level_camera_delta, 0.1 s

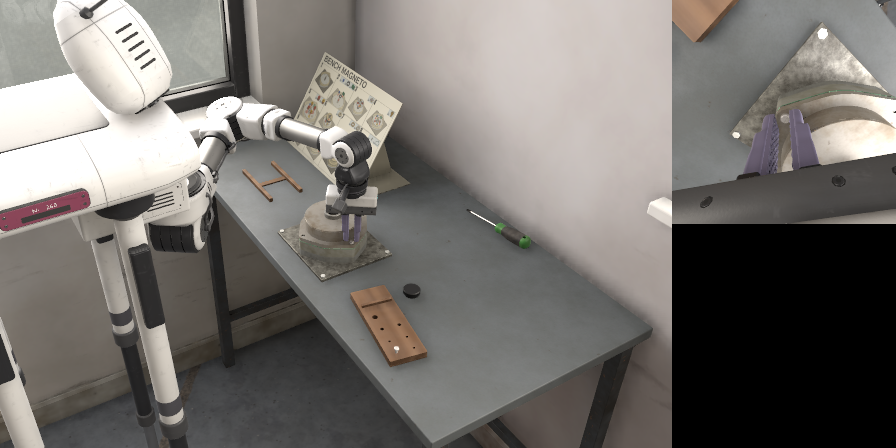R 31 981 1358, 0 100 1, -99 0 11, 13. Base. Camera 1065, 0 57 82, 100 0 0

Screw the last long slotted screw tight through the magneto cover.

R500500500500497500500
